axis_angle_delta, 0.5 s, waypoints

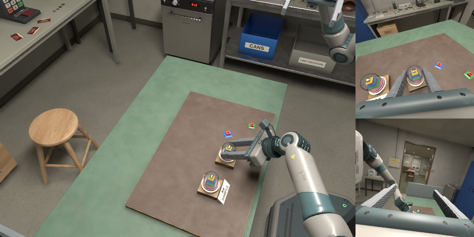R 427 -122 510, 13 99 -7, 99 -12 4, 128. L 563 109 83, 73 -19 -65, -26 -97 0, 52. Camera 517 749 947, 24 -62 -74, -94 -33 -2

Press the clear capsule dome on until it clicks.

right position: 0.2 0.0 0.0
left position: 0.1 0.1 -0.1; rotation: 0.24 0.97 -0.02 2.0; gripper: 6.9
